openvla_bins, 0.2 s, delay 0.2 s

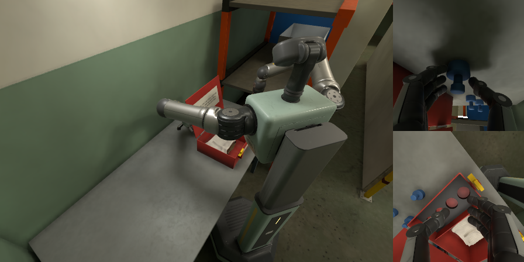R 393 -120 1293, 1 73 69, 29 66 -70, 34, tips 0 -27 145, 23 25 146, 0 25 147, -23 25 146. L -20 -24 1448, 45 45 77, -49 -59 64, 43, tips 0 29 145, 23 -30 146, 0 -32 146, -23 -30 146. Base. Camera 1016, -1 -73 -69

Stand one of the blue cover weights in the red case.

128 128 128 128 128 128 69 128 128 128 128 128 128 128 128 128 128 128 128 128 127 127 128 128 129 85 128 128 128 128 128 128 128 128 128 128 128 128 128 128 128
